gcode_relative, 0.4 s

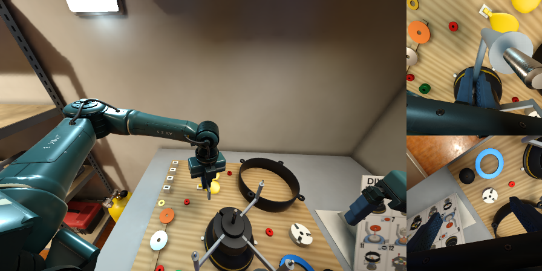R 352 -260 293, 0 0 -100, 0 100 0, 110. L 408 132 177, 1 1 -100, 61 -79 0, 7. Base. Camera 113 32 581, 79 30 -54, 35 -94 0

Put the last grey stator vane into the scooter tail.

T2 G91 G1 X-35.5 Y-42.0 Z7.3 A-0.3 B-0.1 C21.1 S0.4
